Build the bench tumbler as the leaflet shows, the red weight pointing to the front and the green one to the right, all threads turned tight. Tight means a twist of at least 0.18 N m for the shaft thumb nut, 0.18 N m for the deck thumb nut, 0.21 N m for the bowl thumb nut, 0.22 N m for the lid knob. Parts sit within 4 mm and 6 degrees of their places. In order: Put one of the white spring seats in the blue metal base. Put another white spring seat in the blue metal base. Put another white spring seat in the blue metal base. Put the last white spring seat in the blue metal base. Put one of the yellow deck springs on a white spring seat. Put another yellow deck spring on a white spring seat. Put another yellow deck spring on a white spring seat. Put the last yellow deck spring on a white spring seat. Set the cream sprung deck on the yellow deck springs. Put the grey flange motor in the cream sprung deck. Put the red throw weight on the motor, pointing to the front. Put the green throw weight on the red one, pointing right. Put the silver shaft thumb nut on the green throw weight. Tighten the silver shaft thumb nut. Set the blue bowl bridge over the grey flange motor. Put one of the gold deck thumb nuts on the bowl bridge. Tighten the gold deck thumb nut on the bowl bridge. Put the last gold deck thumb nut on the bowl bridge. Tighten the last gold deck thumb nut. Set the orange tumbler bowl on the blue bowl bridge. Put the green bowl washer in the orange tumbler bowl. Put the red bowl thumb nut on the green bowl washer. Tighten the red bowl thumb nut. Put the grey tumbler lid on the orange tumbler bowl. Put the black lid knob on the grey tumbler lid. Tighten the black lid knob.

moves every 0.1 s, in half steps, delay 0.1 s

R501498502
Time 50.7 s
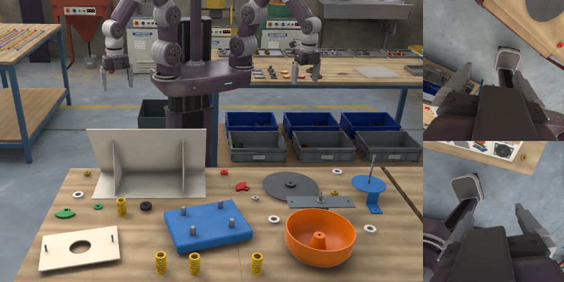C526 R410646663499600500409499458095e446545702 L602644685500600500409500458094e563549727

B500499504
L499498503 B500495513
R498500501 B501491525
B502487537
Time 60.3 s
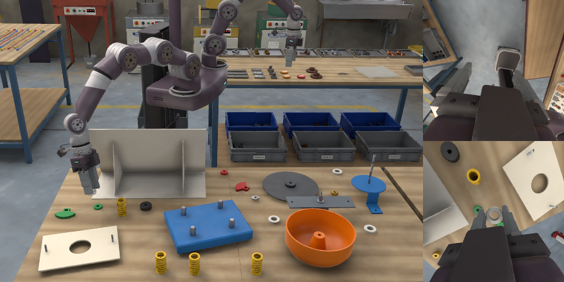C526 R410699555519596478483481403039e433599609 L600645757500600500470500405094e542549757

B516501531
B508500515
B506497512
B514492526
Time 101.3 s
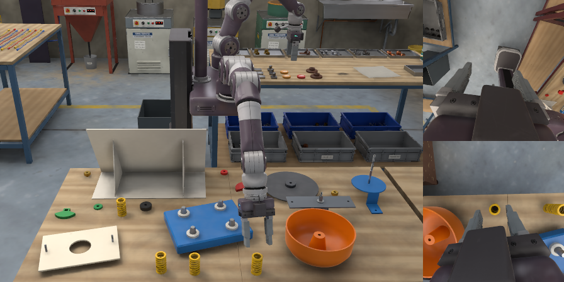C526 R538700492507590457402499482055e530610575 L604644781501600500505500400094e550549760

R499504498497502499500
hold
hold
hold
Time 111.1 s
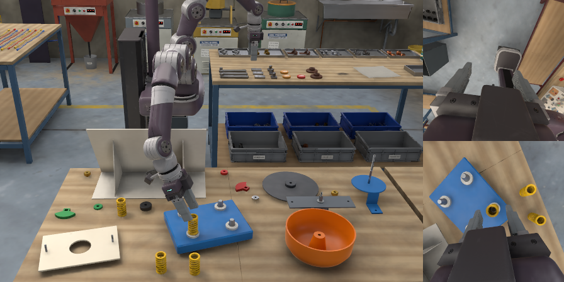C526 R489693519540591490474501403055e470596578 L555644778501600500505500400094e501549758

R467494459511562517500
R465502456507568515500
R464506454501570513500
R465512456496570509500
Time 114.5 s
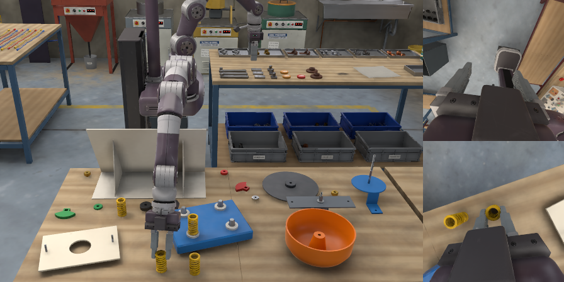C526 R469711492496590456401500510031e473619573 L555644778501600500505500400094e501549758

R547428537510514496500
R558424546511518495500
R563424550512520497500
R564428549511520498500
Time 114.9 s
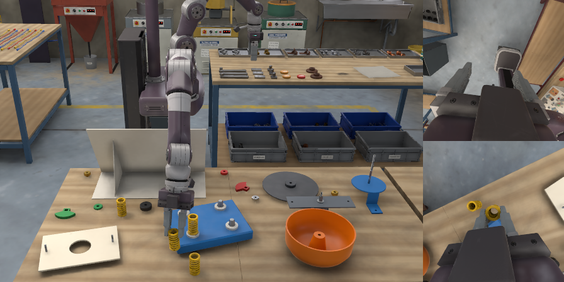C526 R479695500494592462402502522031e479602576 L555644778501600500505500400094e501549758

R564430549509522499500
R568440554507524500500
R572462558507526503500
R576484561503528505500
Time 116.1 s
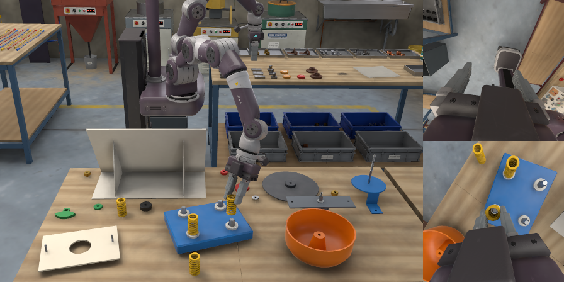C526 R521689530471590467425500566031e511589592 L555644778501600500505500400094e501549758

R500504504
hold
R499498503
hold
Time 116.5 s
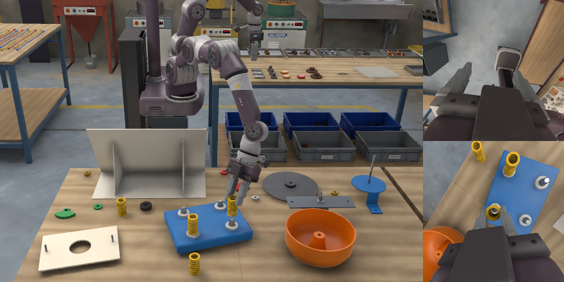C526 R521690531471590467425501566031e512590592 L555644778501600500505500400094e501549758

hold
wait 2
R498516501
R497534499
R497536499e508524486 Le498500501
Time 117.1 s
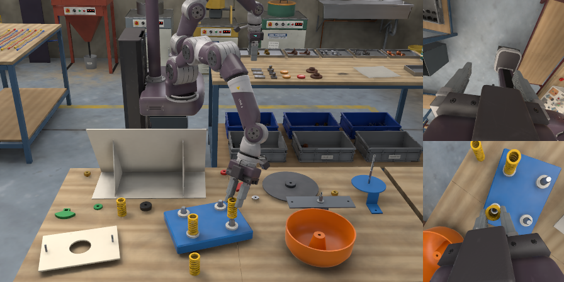C526 R521693531471590467425500566031e513592592 L555644778501600500505500400094e501549758

R497530502
R498522504
R498514504
hold
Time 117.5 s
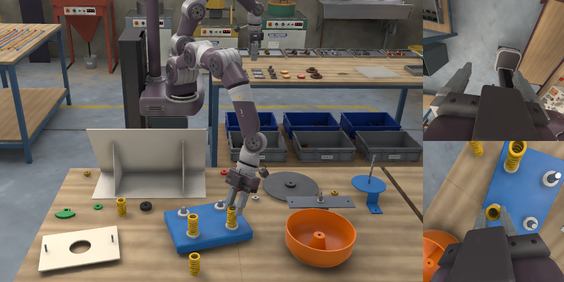C526 R521700530471590467425501566031e514597590 L555644778501600500505500400094e501549758

hold
hold
R498500501500500500512
hold
hold
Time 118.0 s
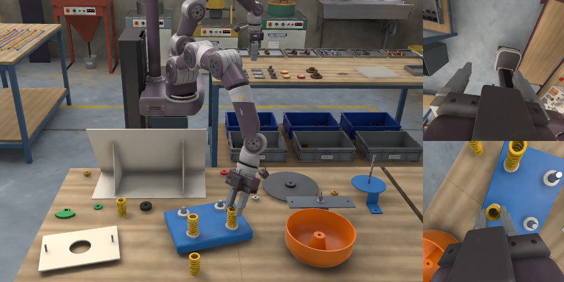C526 R521701531471590467425500566041e514598589 L555644778501600500505500400094e501549758

hold
R497492502
R497470502
R494448502500500500512
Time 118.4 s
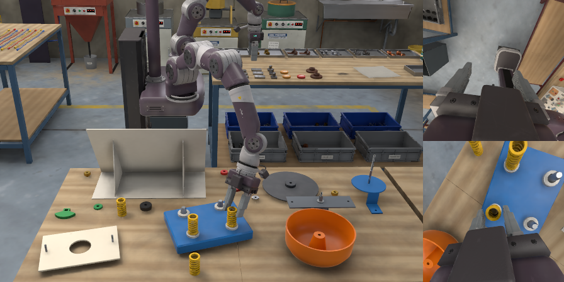C526 R521700531471590467425500566043e514598589 L555644778500600500505500400094e501549758

R481440507504502500500
R464446514510500501500
R438460522514500500500
R414474529521500499500
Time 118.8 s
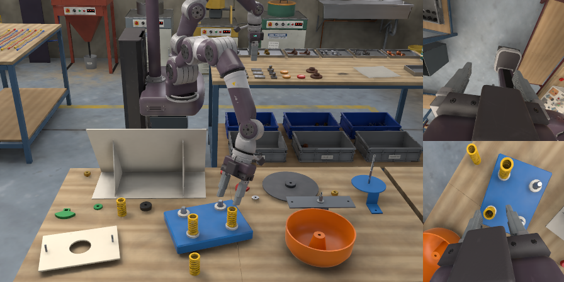C526 R516688532471591471425497566055e510588592 L555644778500600500505500400094e501549758

R403482533522498498500
R401488534521498496500
R401492534520498494500
R401496534519498493500
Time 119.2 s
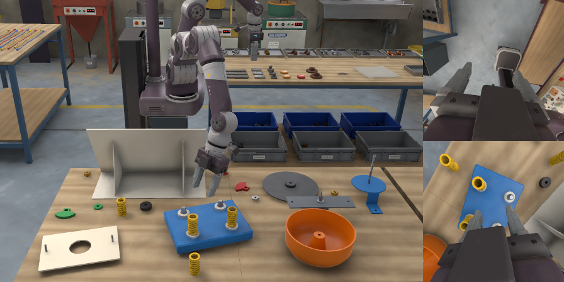C526 R495685539474595485424489564055e498579591 L555644778501600500505500400094e501549758

R401500534516498492500
R402502532514498491500
R403506531511498488500
R406510531509498487500
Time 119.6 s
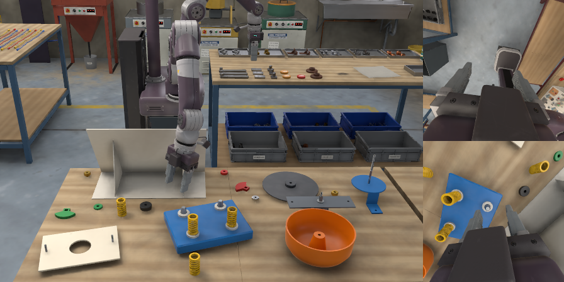C526 R473686546481598496422487561055e483575591 L555644778501600500505500400094e501549758

R406514531507498489500
R405518529505498490500
R407522528504498491500
R408524527501498490500
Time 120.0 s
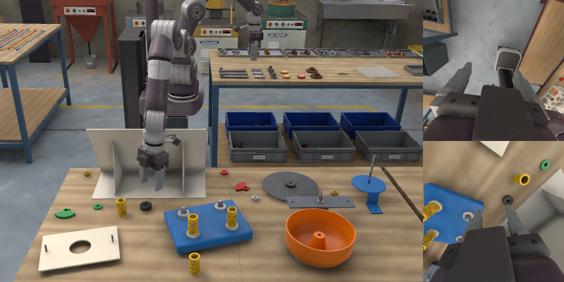C526 R452690552491600501420492559055e467575591 L555644778501600500505500400094e501549758

R408528527499498491500
R412532525500498493500
R432534520498500494500
R450532515498500497500
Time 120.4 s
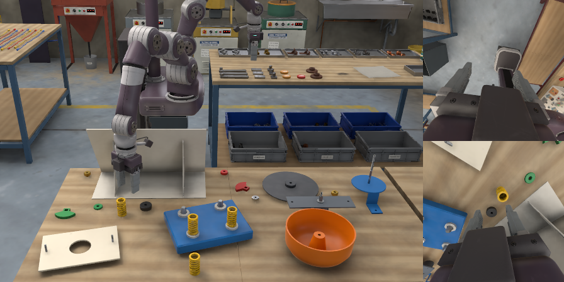C526 R432697558498600501419498558055e451580591 L555644778501600500505500400094e501549758

R472526508
R489518505498500501500
R498512504
R499506503
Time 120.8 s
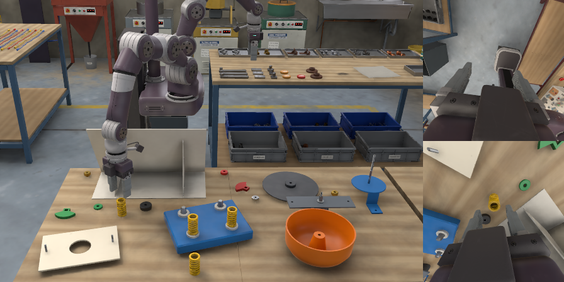C526 R427702559499600500418500558055e444585591 L555644778501600500505500400094e501549758

hold
hold
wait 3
R503498501
hold
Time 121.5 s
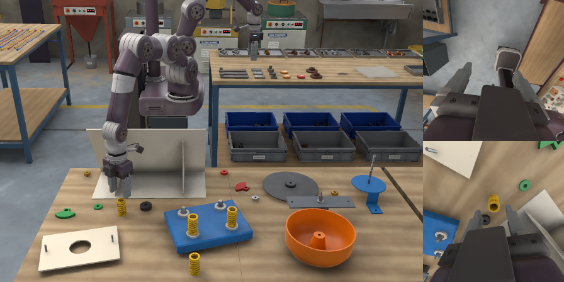C526 R427703559499600499418500558055e444586591 L555644778501600500505500400094e501549758

hold
hold
R499526503
R499550503
R500546500
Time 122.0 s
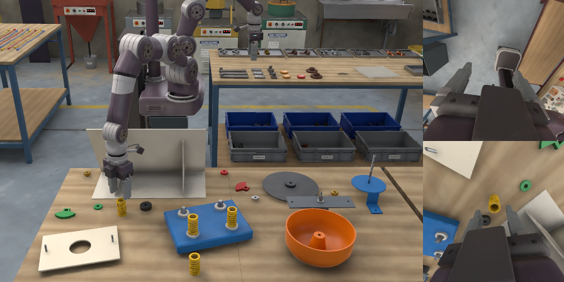C526 R427705559499600500418500558055e443588590 L555644778501600500505500400094e501549758

R501532502
R502522503
R499512503
R499504503
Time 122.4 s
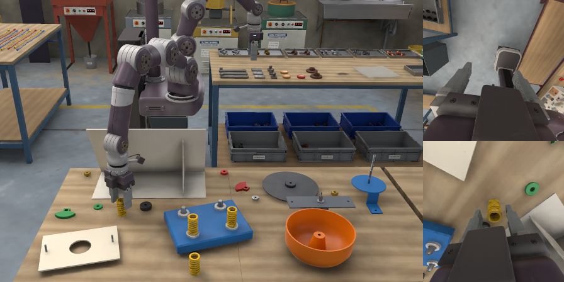C526 R427714559499600500418500558055e442595588 L555644778501600500505500400094e501549758

hold
hold
R501498502500500500460
R501498502500500500460
R501498502500500500460
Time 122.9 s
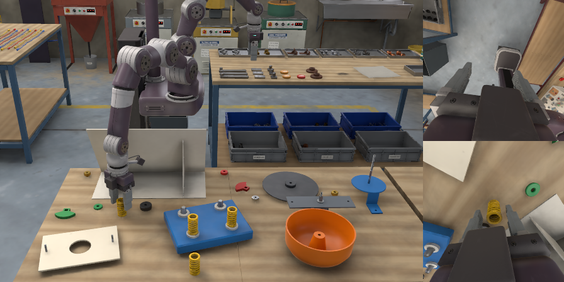C526 R427715559499600500418500558054e442596587 L555644778501600500505500400094e501549758

R501498502500500500469
hold
hold
R504486500
R512464500
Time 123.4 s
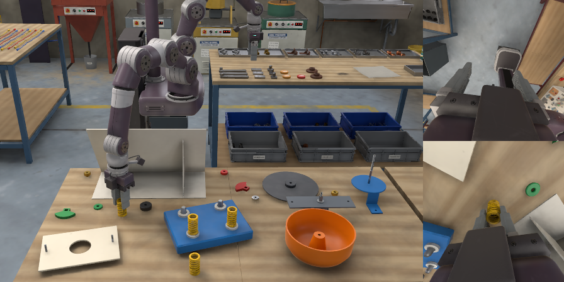C526 R427714559499600500418500558031e442596587 L555644778501600500505500400094e501549758

R530446495
R555440489500502500500
R573442484500506500500
R583446481
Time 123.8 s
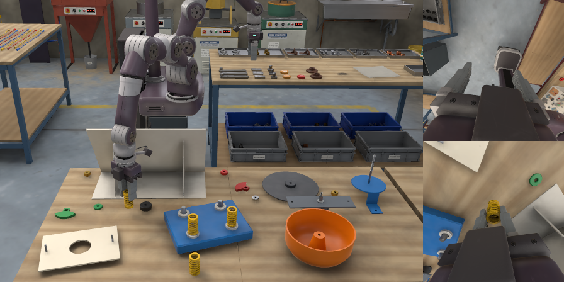C526 R436703557499600499419499559031e448587589 L555644778501600500505500400094e501549758

R587452480501504497500
R589458479501506497500
R590462478499506498500
R593466479499506498500
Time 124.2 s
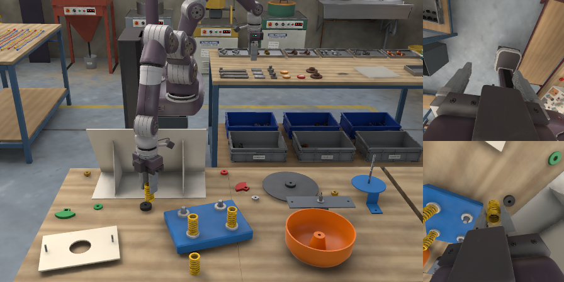C526 R455693553499600500422499562031e461579589 L555644778501600500505500400094e501549758

R593474479500506500500
R591482480500504500500
R576494482499504498500
R552506488
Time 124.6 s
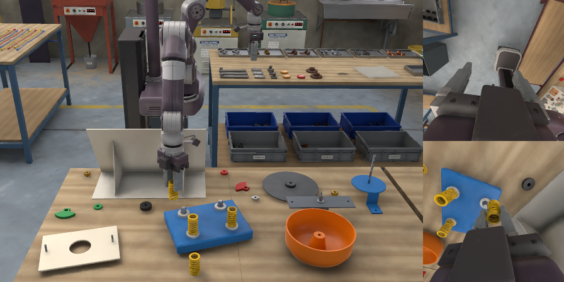C526 R475689548498600499424499565031e475576590 L555644778501600500505500400094e501549758

R529512493499502498500
R511510498
R503506501
R501504502
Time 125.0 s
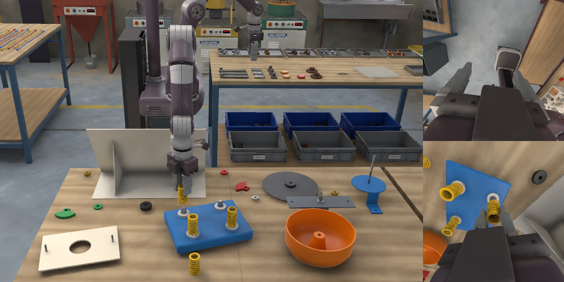C526 R481691546499600499425500566031e479578588 L555644778501600500505500400094e501549758

R501500502
hold
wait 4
R498498504
hold
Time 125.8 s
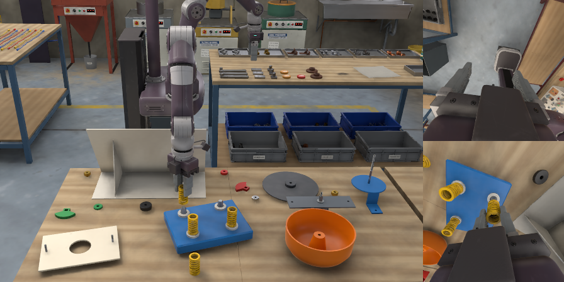C526 R481692546499600499425500566031e479579588 L555644778501600500505500400094e501549758

hold
hold
R498516501502500499500
R498534504
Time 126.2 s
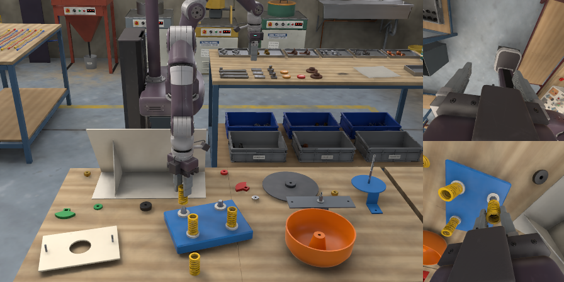C526 R481693546499600499425500566031e479579588 L555644778501600500505500400094e501549758

R498536504
R498530501
R499522503
R499516503
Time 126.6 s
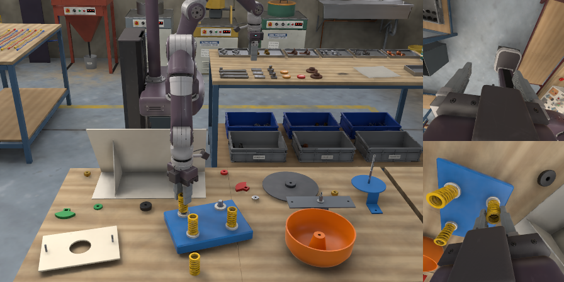C526 R481701546500600500425500566031e479585584 L555644778501600500505500400094e501549758

hold
hold
hold
R499500503500500500512
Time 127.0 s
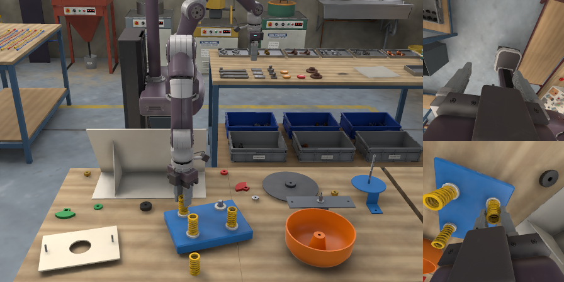C526 R481702546500600500425500566031e479586583 L555644778501600500505500400094e501549758

hold
hold
R498498501
R498494501
R500472500
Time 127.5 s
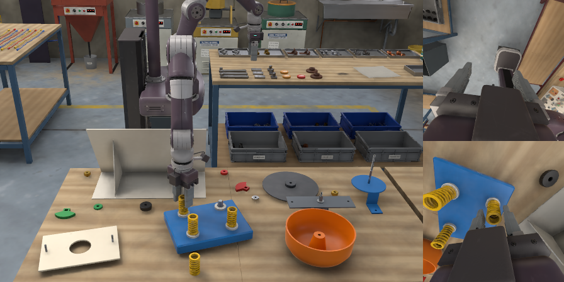C526 R481703547500600500425500566043e479586583 L555644778501600500505500400094e501549758

R501448497500500500511
R502442485498496501500
R506452468494490502500
R513468438487486506500
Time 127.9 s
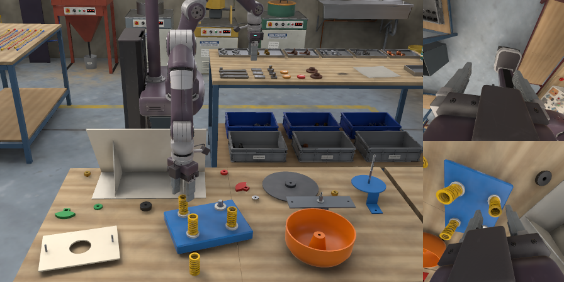C526 R482694545499600499424500566054e479581586 L555644778501600500505500400094e501549758

R517484411482482509500
R519494400480478510500
R520502397479478511500
R520508397477480512500
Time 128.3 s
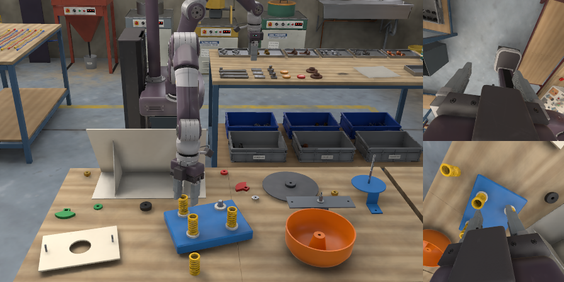C526 R485689527494599487416502555054e483584584 L555644778501600500505500400094e501549758

R519514400477480512500
R519522400475482513500
R517528404475484513500
R514532425480488510500
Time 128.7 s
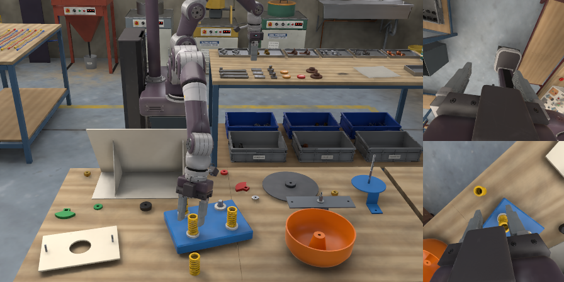C526 R490692504488595470409501541054e488599577 L555644778501600500505500400094e501549758

R510532449485492507500
R505526471490496504500
R501518487494498502500
R500512496
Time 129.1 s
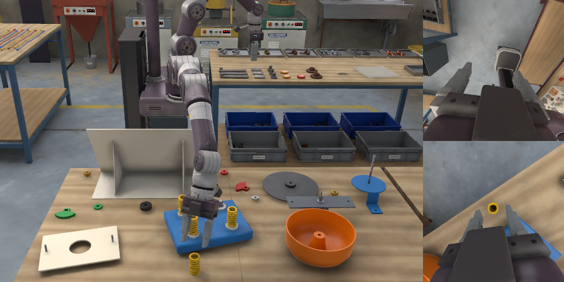C526 R492699491485590460406500535054e490614574 L555644778501600500505500400094e501549758

R499506498
R498502501
hold
hold
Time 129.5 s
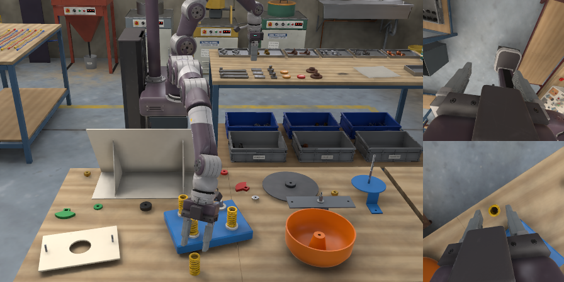C526 R492701490485590459406500535054e490616574 L555644778501600500505500400094e501549758

hold
R499524503
R501548502498500501500
R501548502
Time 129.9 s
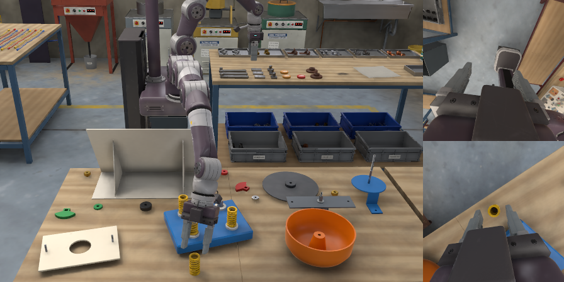C526 R492705491484590459406500535054e490618574 L555644778501600500505500400094e501549758

R500532500
R498518501
R498510504
R498506504
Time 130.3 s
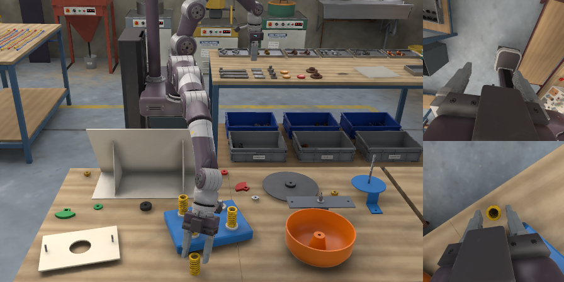C526 R493712490484589458406500535054e491627574 L555644778501600500505500400094e501549758

hold
hold
hold
R499496503500500500460
R499496503500500500460
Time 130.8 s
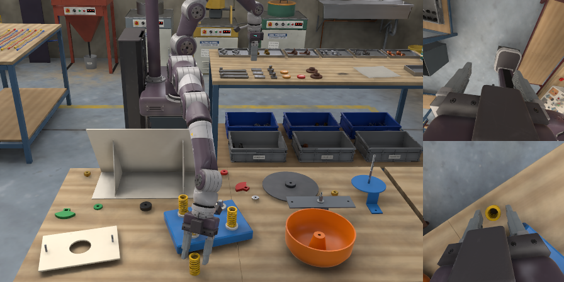C526 R493713490484589458406500535054e491628574 L555644778501600500505500400094e501549758

R499496503500498500460
hold
R500484507499502498500
R502460515501506497500
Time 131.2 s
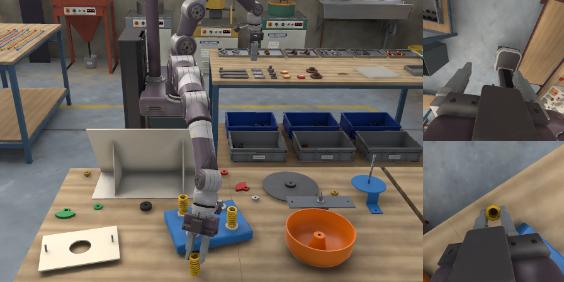C526 R493713490484590458406499534031e491627574 L555644778501600500505500400094e501549758

R509436532505512497500
R516424556508520495500
R519422571508526495500
R520424577508530495500
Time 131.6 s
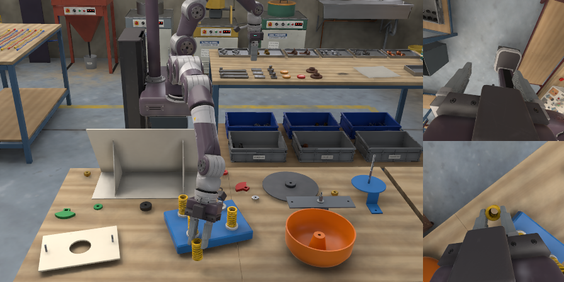C526 R495701497484591462410501543031e492611576 L555644778501600500505500400094e501549758

R522432583510532496500e522410531 Le501500497
R523446589509536499500
R526462597507538500500
R528480603506540501500
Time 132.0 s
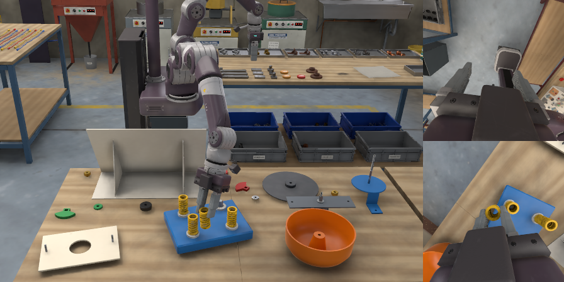C526 R500687515478593471422502563031e497591583 L555644778501600500505500400094e501549758

R529494605503540505500
R529502605502540506500
R527504602498540508500
R524504601496538509500
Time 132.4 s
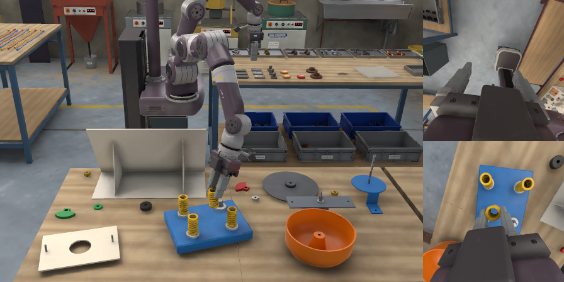C526 R507686537469593480444499583031e505583592 L555644778501600500505500400094e501549758

R520506584495532508500
R513512558495522508500
R506516536498512504500
R502514518498506501500
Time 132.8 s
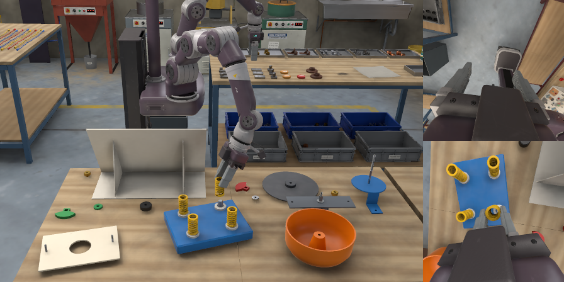C526 R512688554459590485465500594031e512582598 L555644778501600500505500400094e501549758

R498508508
R499504506
hold
hold
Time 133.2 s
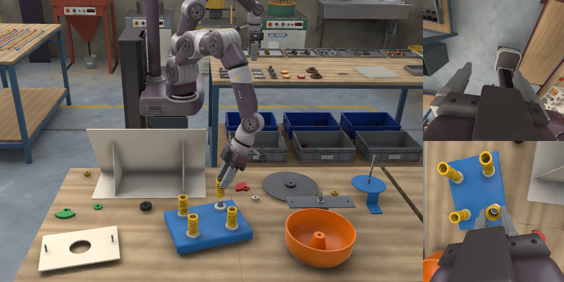C526 R513691557458590485468501595031e514583599 L555644778501600500505500400094e501549758

R497498502
R497498502
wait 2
R498516501500502500500
R498534501
